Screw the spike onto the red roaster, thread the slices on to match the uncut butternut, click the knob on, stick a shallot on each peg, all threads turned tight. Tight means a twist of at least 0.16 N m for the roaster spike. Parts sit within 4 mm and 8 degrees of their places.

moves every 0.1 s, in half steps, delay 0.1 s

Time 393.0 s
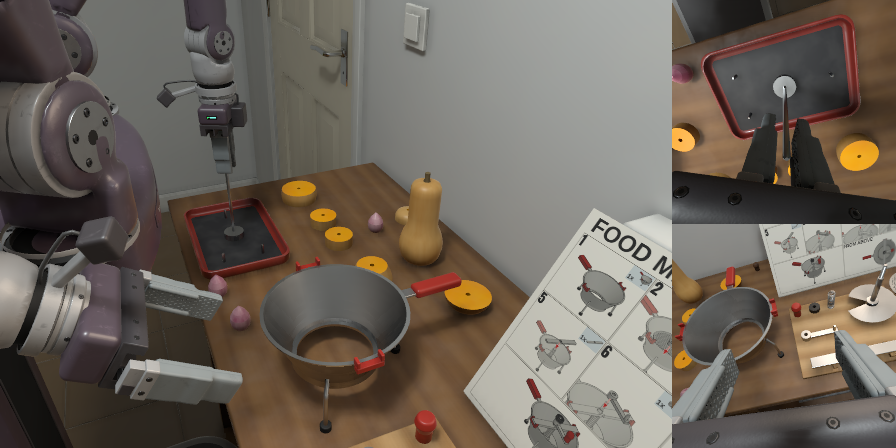C531 R475585338578555529532504405094e428485316 L451602470500600500496500600019e443476466

L499498502498388499500e499498502
L500498500500386500500e503500503
L500500500500388500500e504498501
L500500500498388499500e502500501
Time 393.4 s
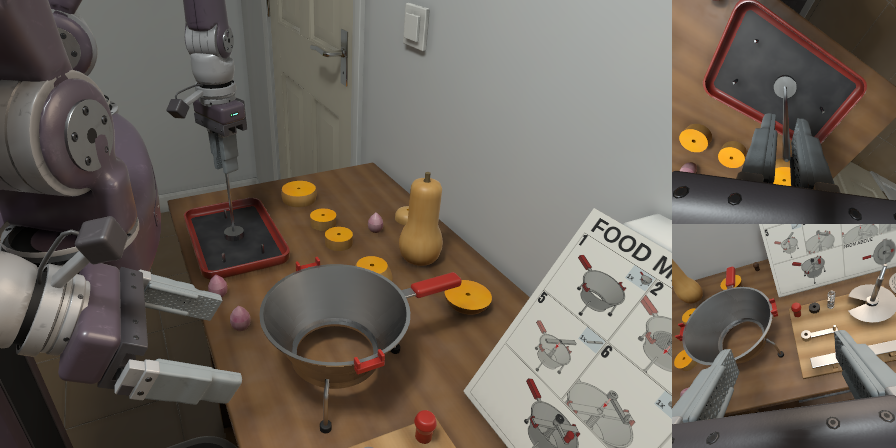C531 R475585338578555529532504405094e428485315 L451602470500600500424500565019e443476466

L499500502498388499500e499500502
L499498502498388499500e500498500
L500498500500388500500e500498500
L500498500500388500500e500500500
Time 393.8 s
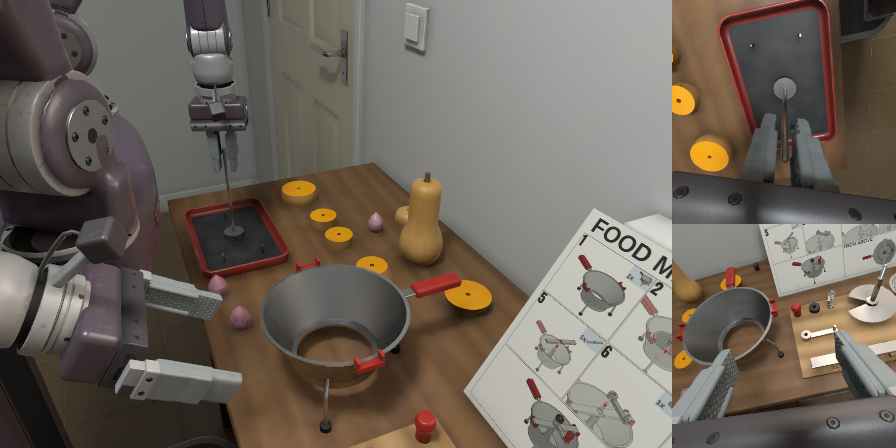C531 R475585338578555529532504405094e428485315 L451602470501600500401501489019e443476466

L500500500498388499500e500500500
L500500500498388499500e500500500
L499498502500388500500e500500500
L499498502500388500500e500498500
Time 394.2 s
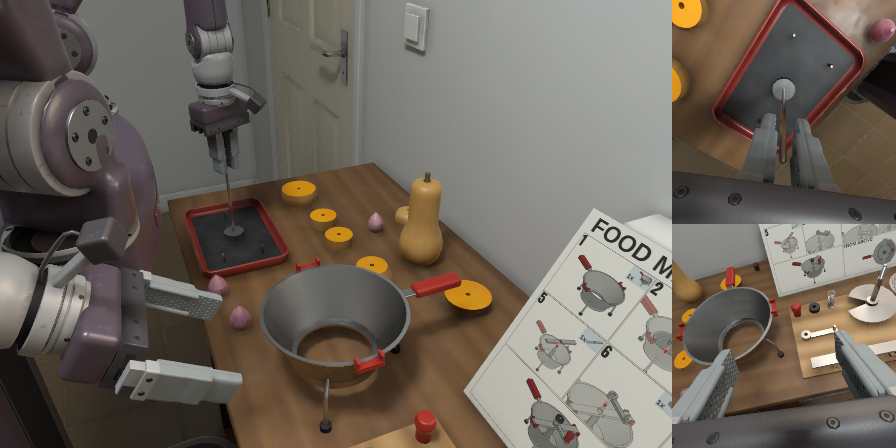C531 R475585338578555529532504405094e428485315 L452602470501600500440500420019e443476466

L500500500500388500500e500500500
L502500501500392500500e498500499
L502498501500428500500e498500499
Le455508479
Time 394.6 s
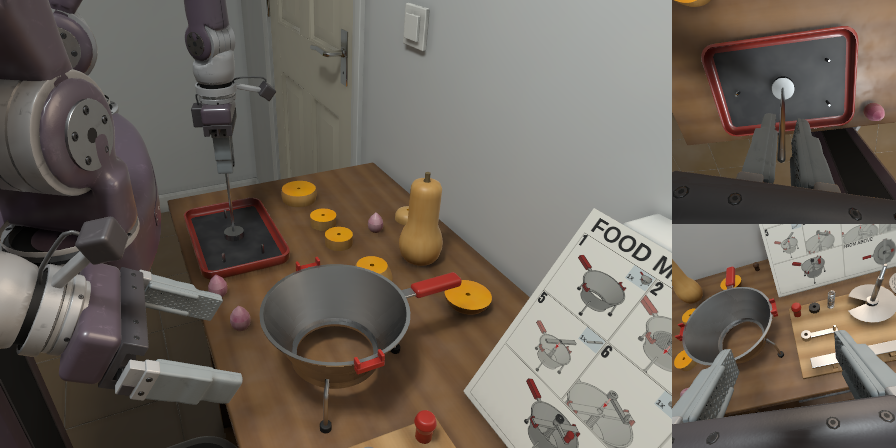C531 R475585338578555529532504405094e427485315 L452602470501600500514500401019e443476466

L499498502500496500500e455508479
L499500502500502500482e455508479
Le455508479
Le455508479
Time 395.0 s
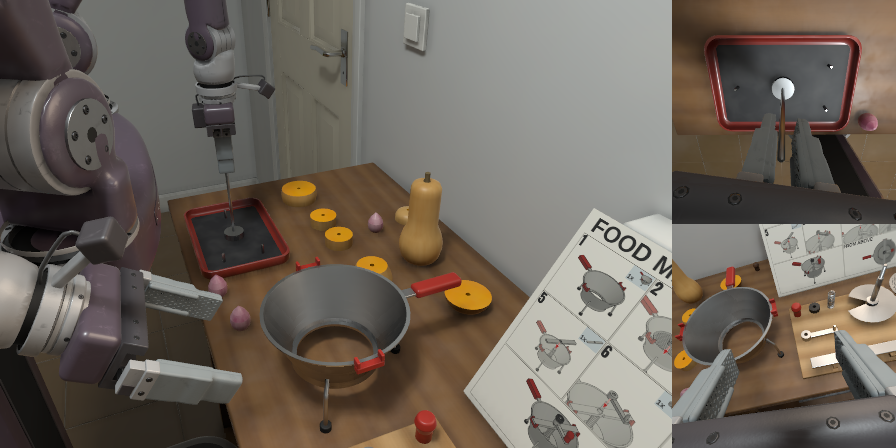C531 R475585338578555529532504405094e428485315 L452602470501600500519500402007e443476466

Le457510477
Le455510479
Le457510477
Le457510477
Le457510477
Le457510477
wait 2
L500500500500544500500
L500500500500590500500
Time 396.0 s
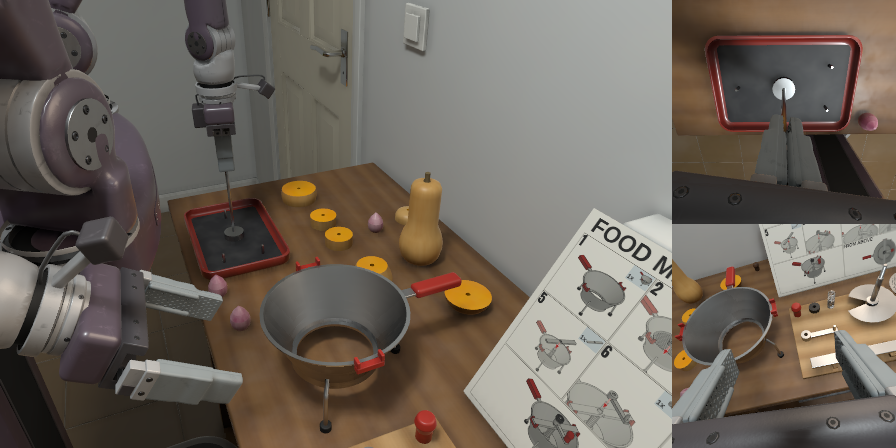C531 R475585338578555529532504405094e427485315 L452602470501600500516500401005e443476466

L499500502500612500500
L499500502500614500500
L500500503503614500500
L500500503503614500500
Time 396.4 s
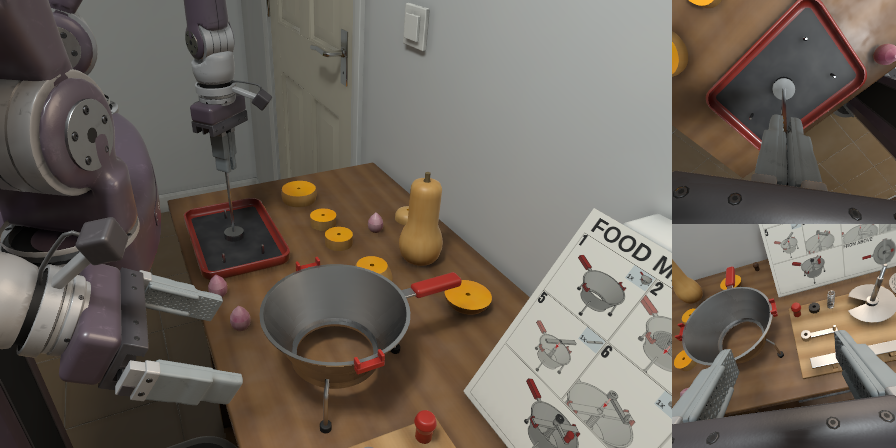C531 R475585337578555529532504405094e427485315 L452602470501600499441500419005e443476466

L502500504503612500500
L502500504503612500500
L503500505503612500500
L503500505503614500500
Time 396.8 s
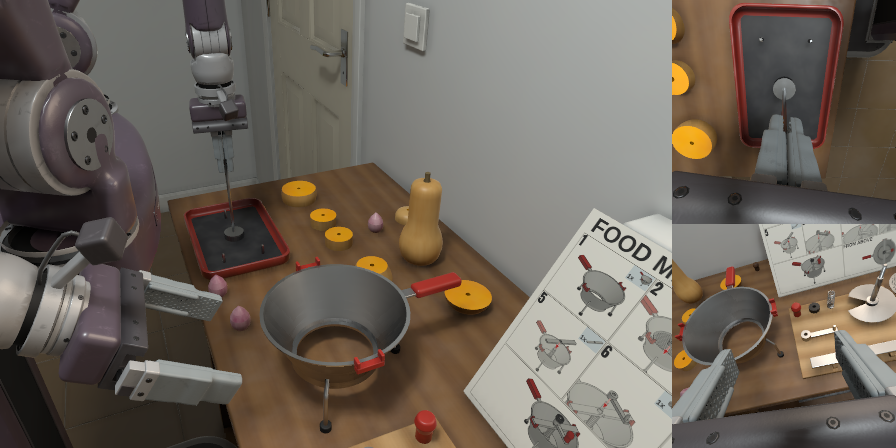C531 R475585337578555529532504405094e427485315 L451602469501600499401501488005e443476466

L503500505503614500500
L506500505501614498500
L506500505501612498500
L506500505501612498500
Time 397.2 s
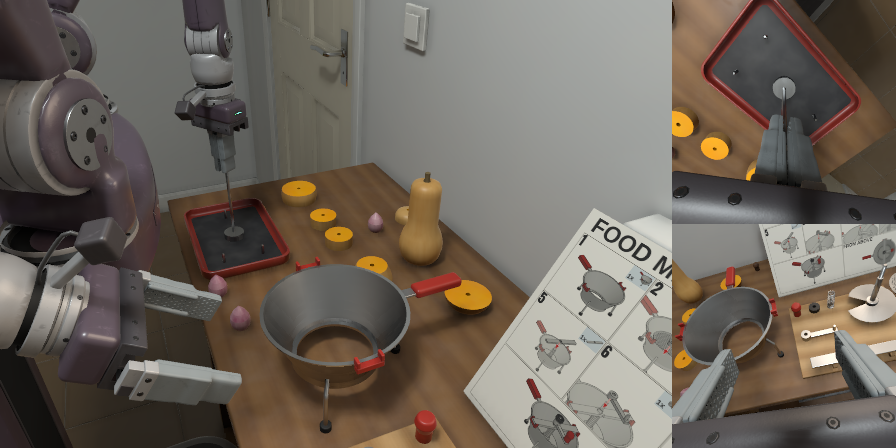C531 R475585337578555529532504405094e428485315 L451602469500600499424501565005e443476466

L507500504501614498500
L507500504501614498500
L509500502501612498500
L509500502501614498500
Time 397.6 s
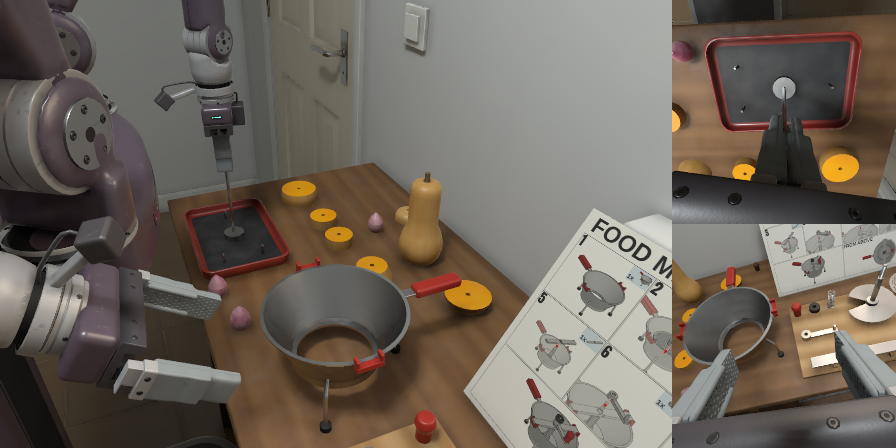C531 R475585338578555529532504405094e428485315 L450602470500600499495501600005e442476466

L509500502501614498500
L510500500503614497500
L510500500503612497500
L508500499503612497500
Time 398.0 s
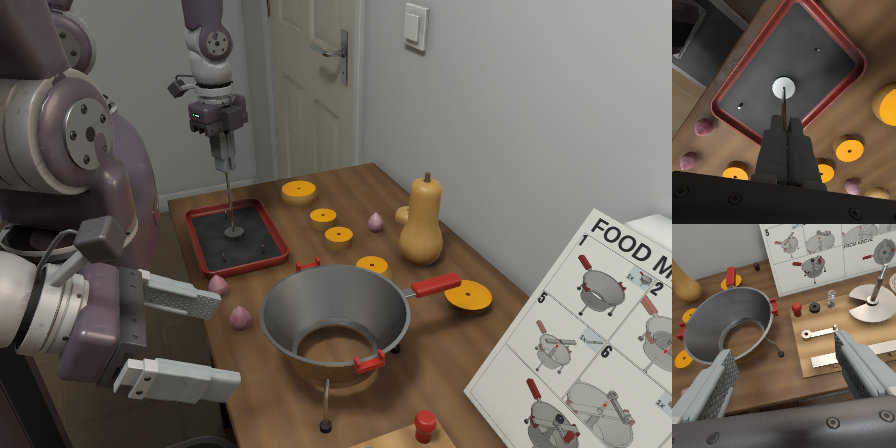C531 R475585338578555529532504405094e428485315 L451602470500600500570500572006e441477465

L507500501503614497500
L506500499501614498500
L506500499501614498500
L506500499501612498500e497500495
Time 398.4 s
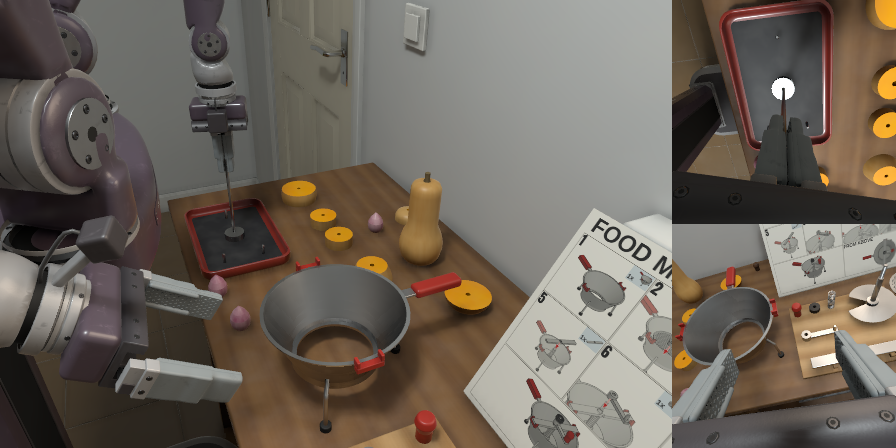C531 R475585338578555529532504405094e427485315 L451602470500600500600500498006e443476466

L506500499501612498500e498502499
L506500499501608498500e498500499
L504500498500580497500e498500499
L504498498500550497500e498500499
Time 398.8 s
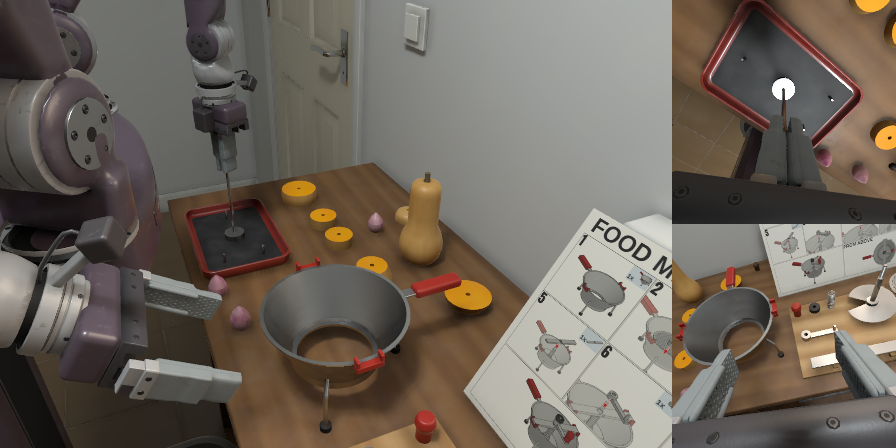C531 R475585338578555529532504405094e428485315 L451602470500600501570500428006e443476466

L504500498501526498500e498500496
L504500498501512498500e498500496
Le498502499
Le499500502
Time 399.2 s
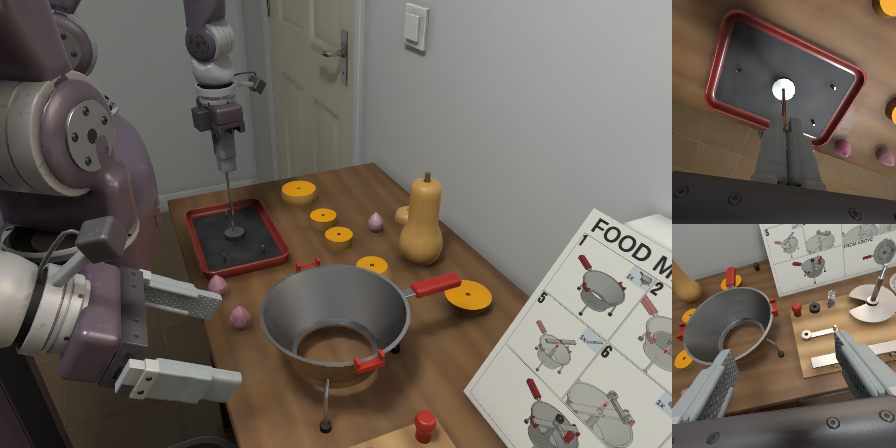C531 R475585338578555529532504405094e428485315 L451602470500600501556501417006e443476466

Le500500500
Le499500502
Le499500502
Le499500502
Le499500502
Le499500502
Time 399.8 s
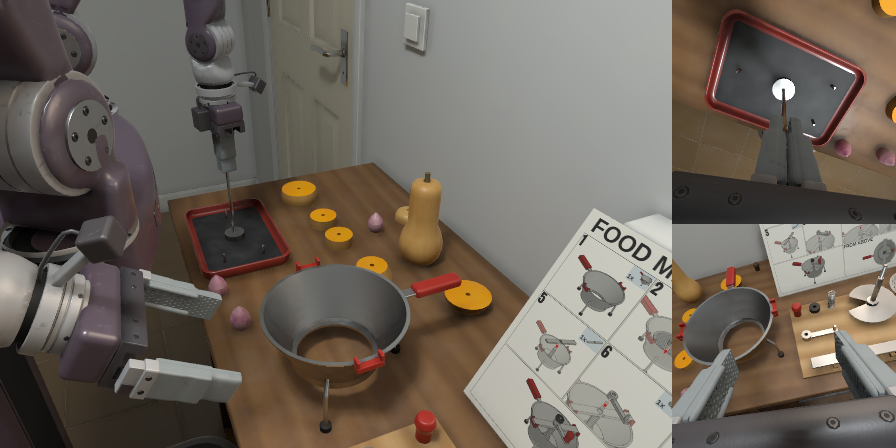C531 R475585338578555529532504405094e428485315 L451602470500600501556501417006e443476466

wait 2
L503500500500542500500
L503500500500586500500
L501500498501606498500
L501500498501606498500
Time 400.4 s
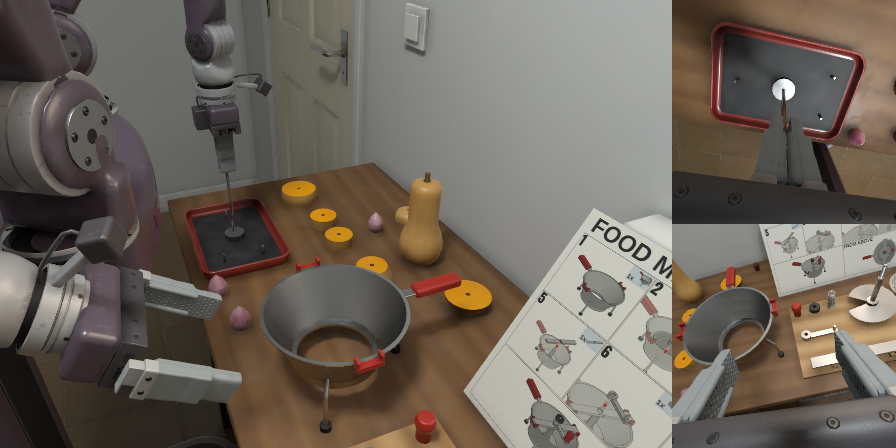C531 R475585338578555529532504405094e428485315 L451603470501600501529501404006e443476466

L501500498502608501500
L501500498502608501500
L500500500502608501500
L500500500502600501513
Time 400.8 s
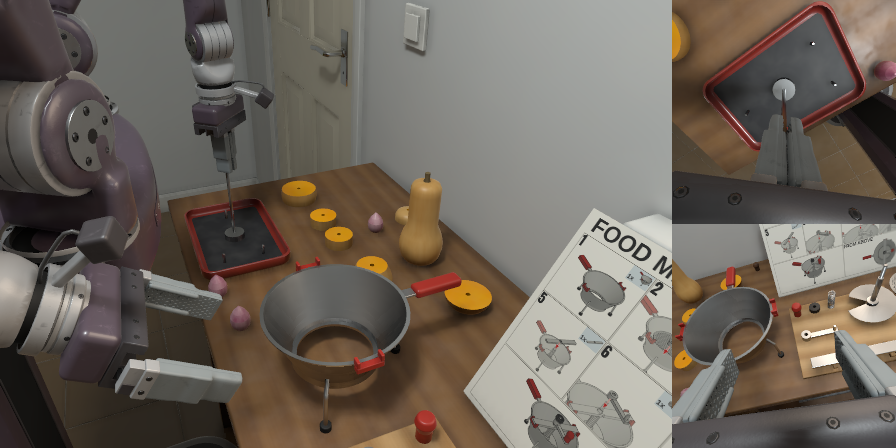C531 R475585338578555529532504405094e428485315 L451603470501600500453501412006e443476466

L500500500502564501500
L502498501503524500500
L499498502500504500500
L499500502500492500500
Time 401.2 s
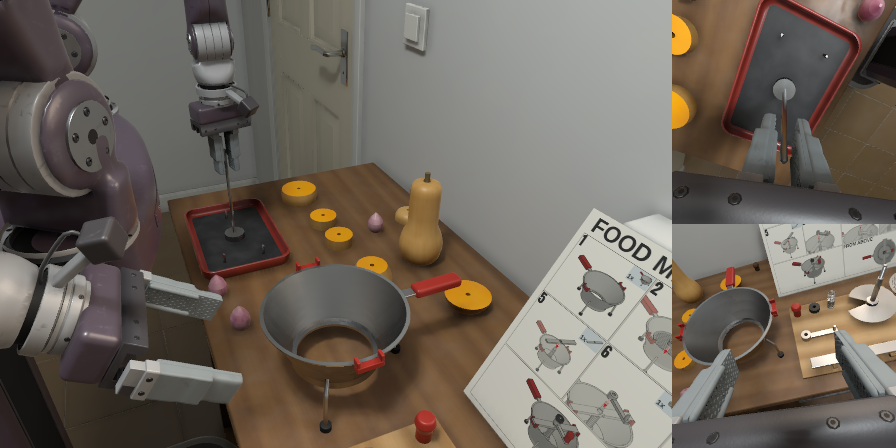C531 R475585338578555529532504405094e428485315 L452603470501600501417501444019e443476466

L500500500500452500500
L502500501500412500500
L502500501498390499500
L502500501498386499500
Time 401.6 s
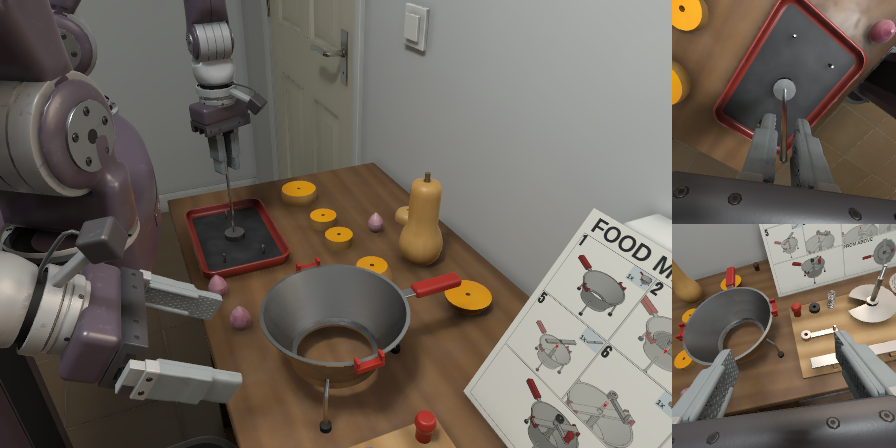C531 R475585338578555529532504405094e428485315 L452603470501600501432501427019e443476466

L500498500498386499500
L499498502498386499500
L500498503500386500500
L500500500500386500500
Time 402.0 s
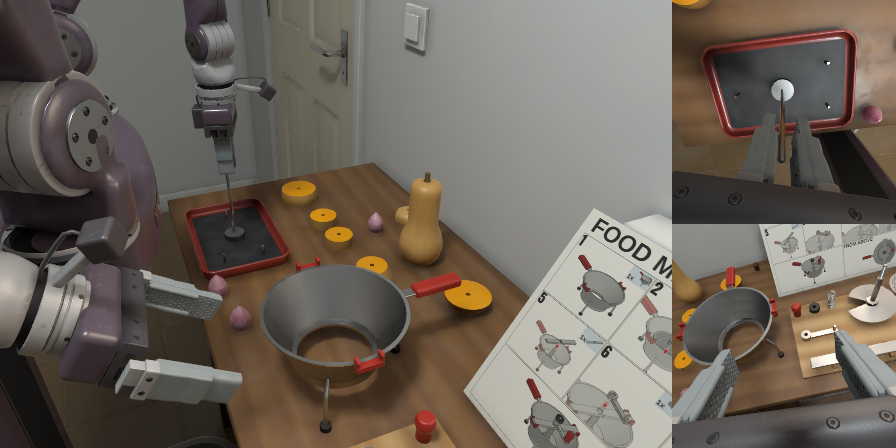C531 R475585338578555529532504405094e428485315 L452603470501600501518500402019e443476466

L500500500498388499500
L500500503498388499500
L500498503498386499500
L502498501498386499500
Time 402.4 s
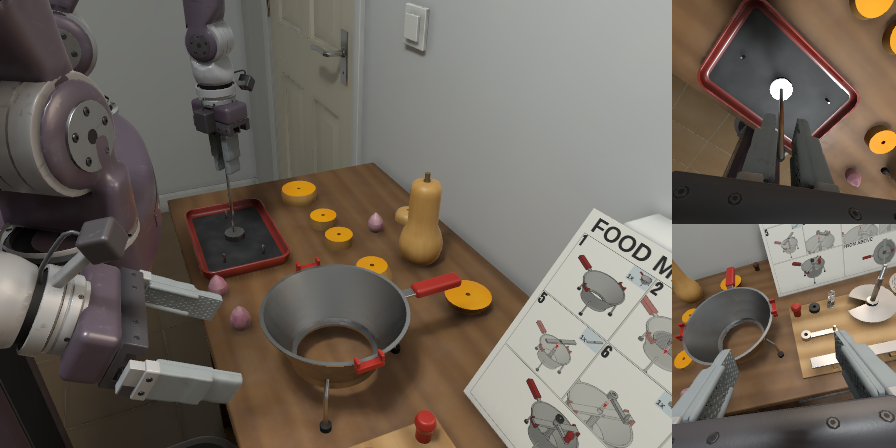C531 R475585338578555529532504405094e428485315 L452603470501600501584499446019e442477465

L500500500498386499500
L499500502497386500500
L499500502497388500500
L499500502498388499500
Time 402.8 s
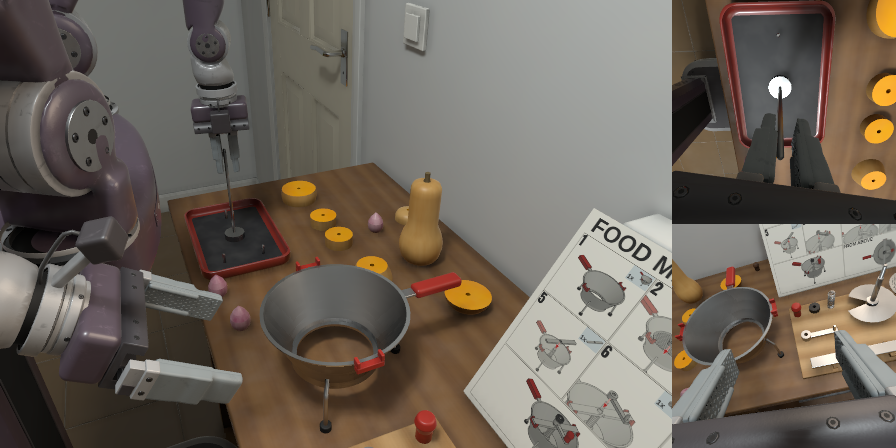C531 R475585338578555529532504405094e428485315 L452603470501600501596499527019e442477465

L499500502498386499500
L499498502498386499500
L500498500498386499500
L500500500498386499500
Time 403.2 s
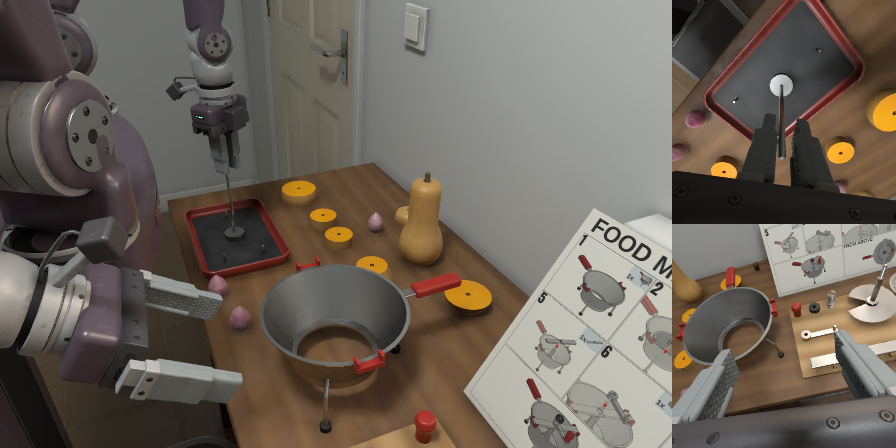C531 R475585338578555529532504405094e428485315 L452603470501600501554499584019e442476466

L500500500497388500500
L502500501497388500500
L499498502498386499500e496500499
L499498502498386499500e497498497
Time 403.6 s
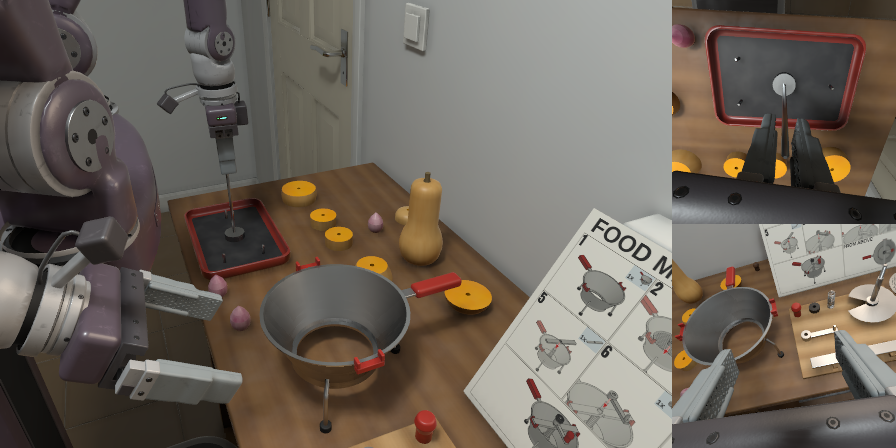C531 R475585338578555529532504405094e428485315 L452603470501600501465500594019e443477466

L500498500498388499500e498498499
L500500500498388499500e500500500
L500500500498386499500e498500499
L502498501497386497500e497498500
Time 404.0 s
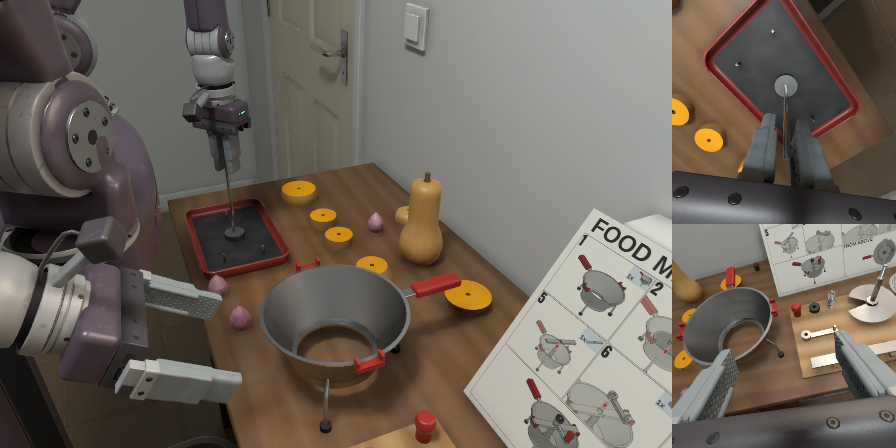C531 R475585338578555529532504405094e428485316 L452603470501600501412501547019e443477465

L502498501497388497500e499498502
L499500502498386499500e500500500
L499500502498386499500e501500498
L500498500498386499500e498498499
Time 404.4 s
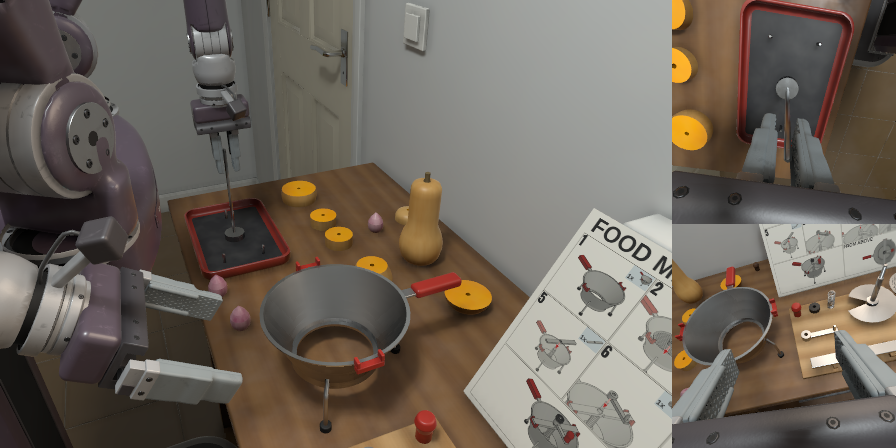C531 R475585338578555529532504405094e428485316 L452603470502600500410502457019e443477466

L500498500498388499500e498498499
L500500500498388499500e500500500
L499500502498386499500e500500500
L499498502498394499500e500498500
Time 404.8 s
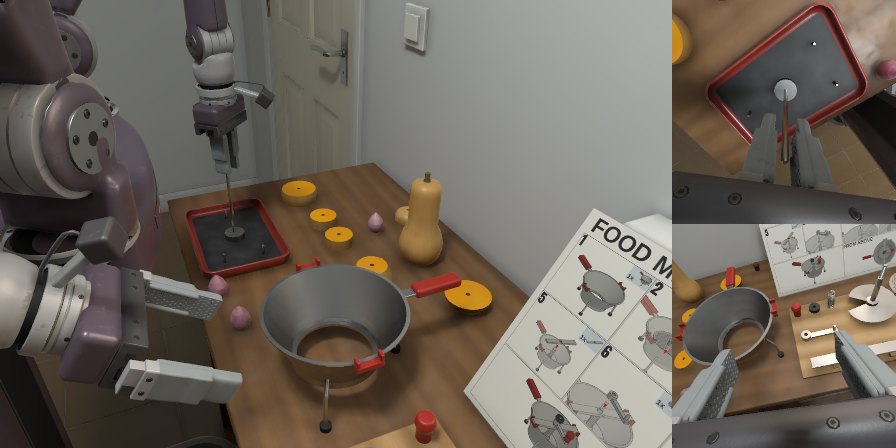C531 R475585338578555529532504405094e428485316 L452603470502600500470501404019e442477465

L500498500498432499500e501498498
Le443514469
Le443514469
Le442514470
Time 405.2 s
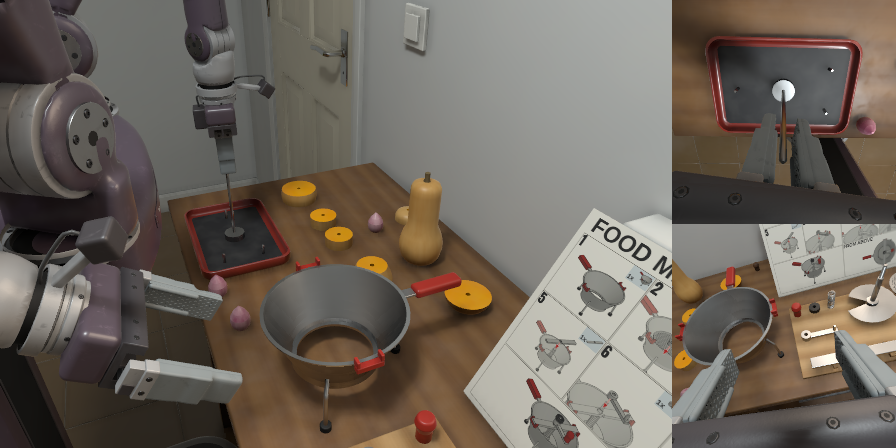C531 R475585338578555529532504405094e428485316 L452603470502600500521500402019e442477466

Le442514470
L499500502e442514470
L499500502500500500500
hold
L499500502500500500482
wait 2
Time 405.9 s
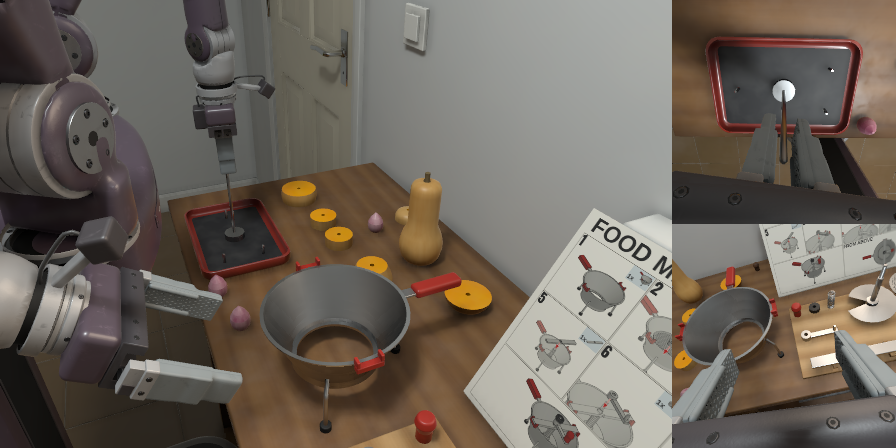C531 R475585338578555529532504405094e428485316 L452603470502600500521500402019e442477466

hold
L499500502502524501500
L499500502502566501500
L500500503502598501500
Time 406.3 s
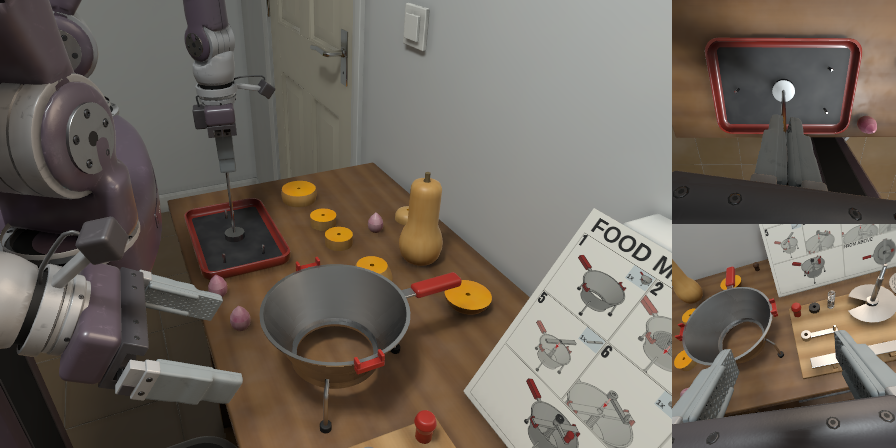C531 R475585338578555529532504405094e428485316 L452603470502600500515500401006e442477466

L500500503504610501500
L502500504504612501500
L501498506504612501500
L502498507506610499500
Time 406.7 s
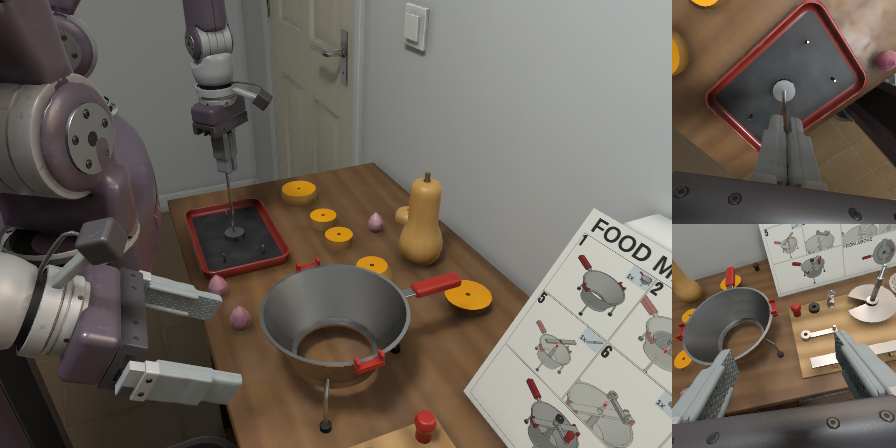C531 R475585337578555529532504405094e428485316 L452603469502600499444501417006e442477466

L504498508506612499500
L505498509506612499500
L506498508507612498500
L508498509505612497500
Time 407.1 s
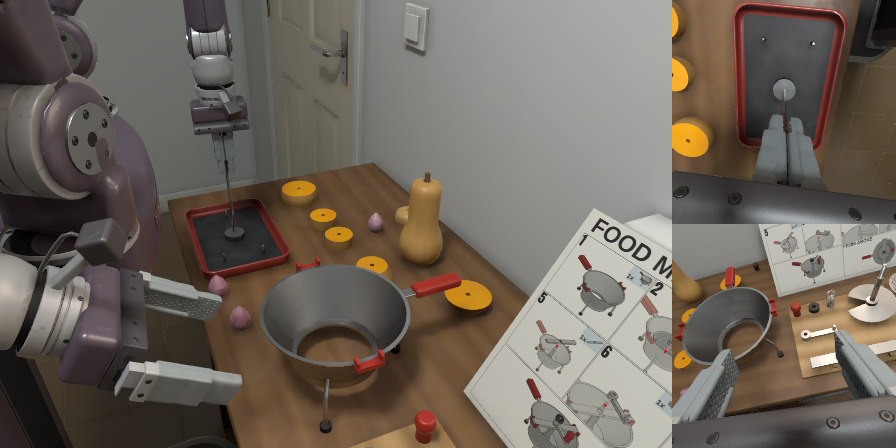C531 R475585337578555529532504405094e428485316 L451603469501600499401501483006e443477466

L509498508504612498500
L509498508503612497500
L509498508503612497500
L512498507504612498500
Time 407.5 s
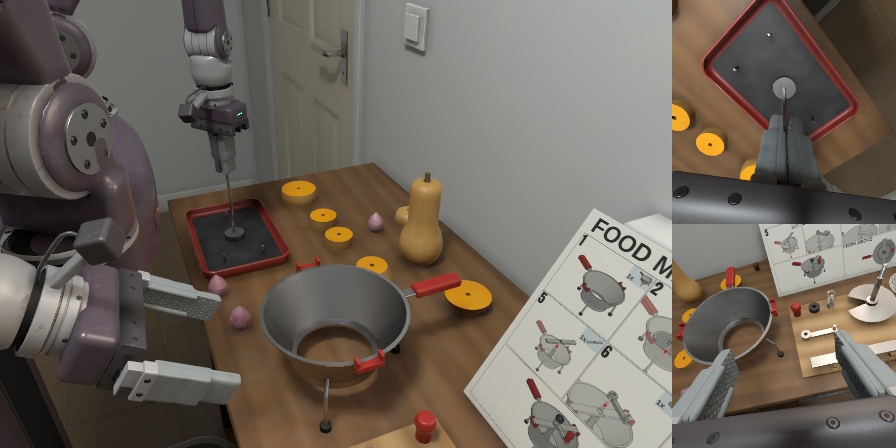C531 R475585337578555529532504405094e428485316 L451603469501600500419501559006e442477465

L513498506503612500500
L512498505503612500500
L507498504504610498500
L504498501504610498500
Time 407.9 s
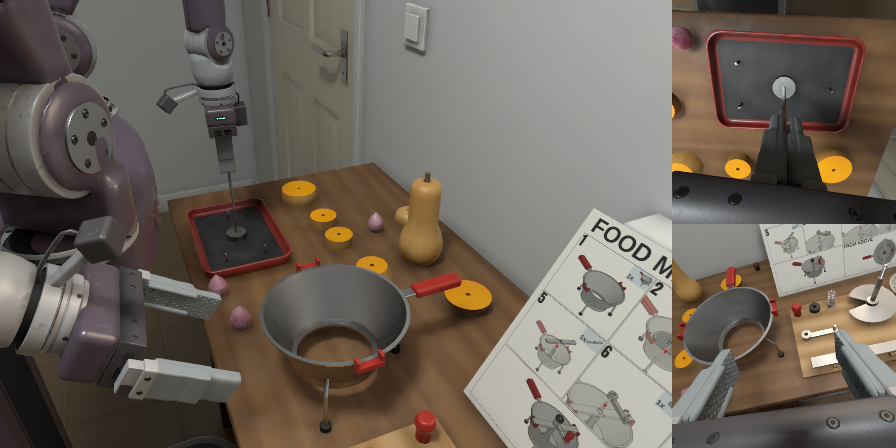C531 R475585338578555529532504405094e428485316 L452603470501600500486500599006e442477465

L503498500504612498500
L501498498504612498500
L498498499504612498500
L497498500504612498500
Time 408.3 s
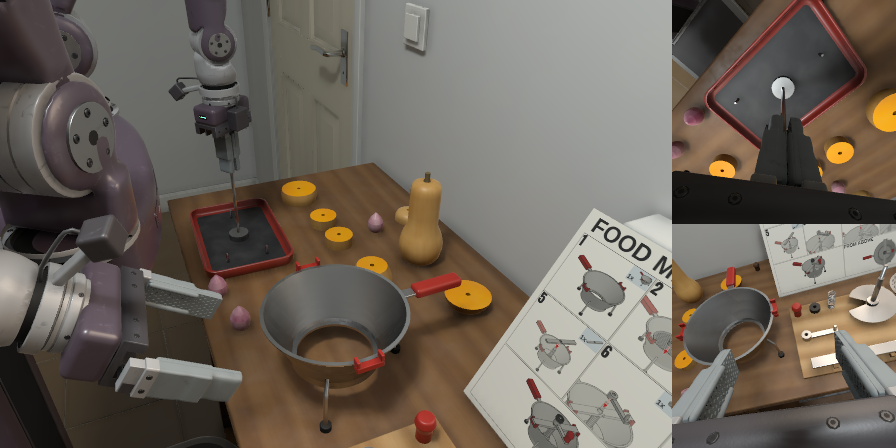C531 R475585338578555529532504405094e428485316 L453603470501600501562499579006e442477465

L497498500503612500500
L498498499504612498500
L498498499503612497500e486500491
L497496500503612497500e490500497
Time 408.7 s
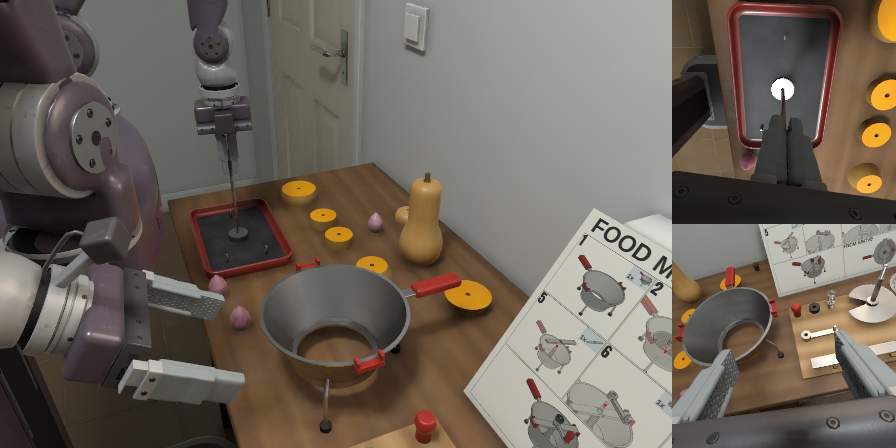C531 R476586338578555529532504405094e428485316 L453603470501600501598499520006e443477466

L496496499501612498500e490500497
L497496500501586498540e491500498
L497496500501544498540e442510473
L499496502500514497540e445508475
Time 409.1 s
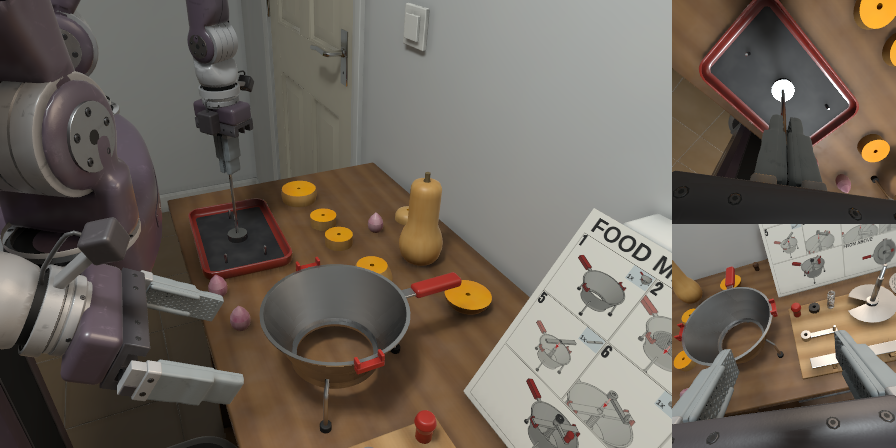C531 R476586338578555529532504405094e428485315 L453603470501600501580500440011e443477465

L499498494497504497517
hold
hold
L500500500498476499500
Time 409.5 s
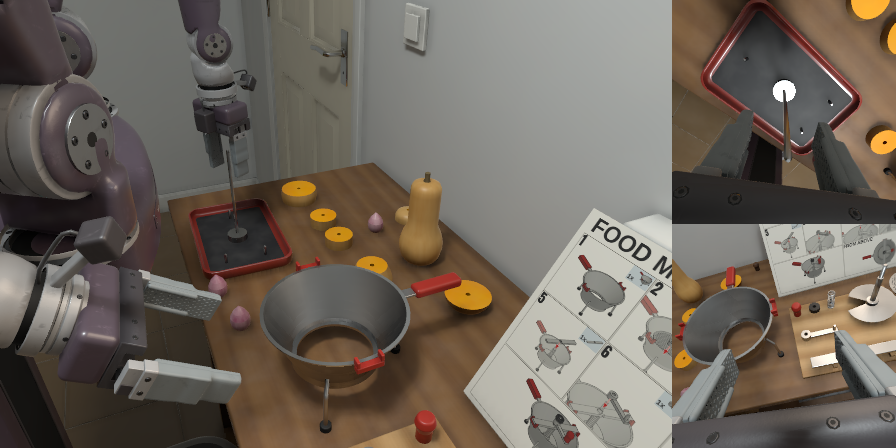C531 R475585338578555529532504405094e428485316 L452603470502600501577499436059e436478462

L502500501498434499500
L500500500497400500500
L500500500496390499500
L499500502496390499500e502498501
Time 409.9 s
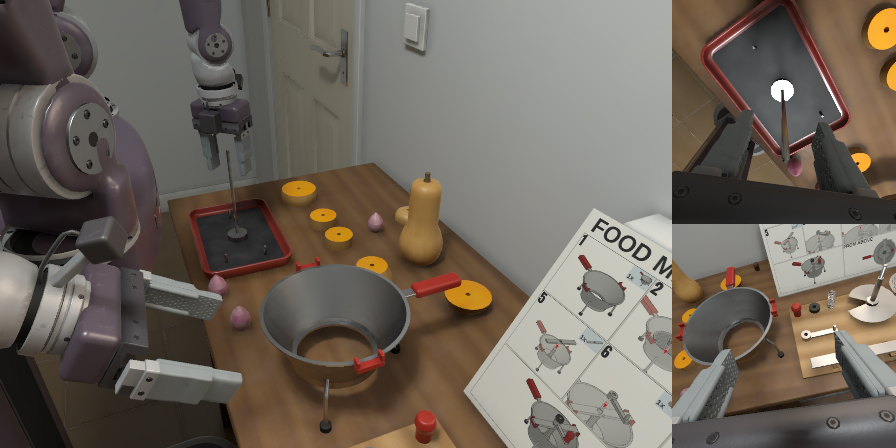C531 R475585338578555529532504405094e428485316 L453603470502600501596498472059e437478463

L499500502498390499500
L500500500497390500500e504498501
L500500500497390500500
L500498500497388497500
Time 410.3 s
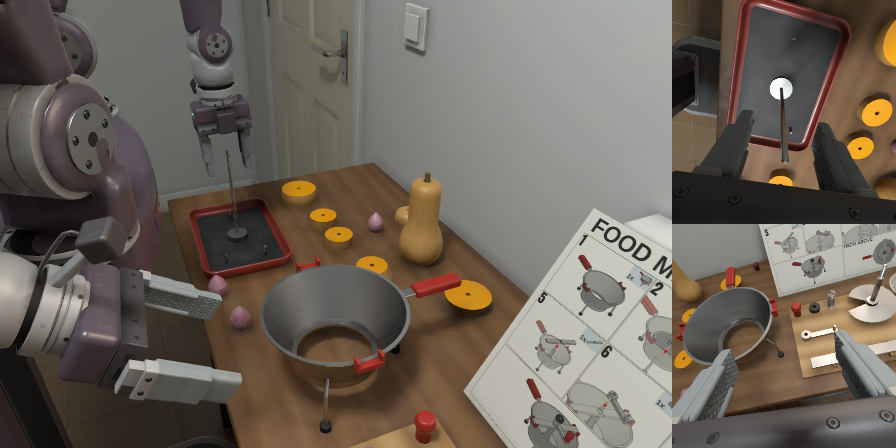C531 R475585338578555529532504405094e428485316 L452603470502600501587498549059e438478463

L499500502497388497500
L499500502497390500500
L500500500497390500500
L500500500497390500500
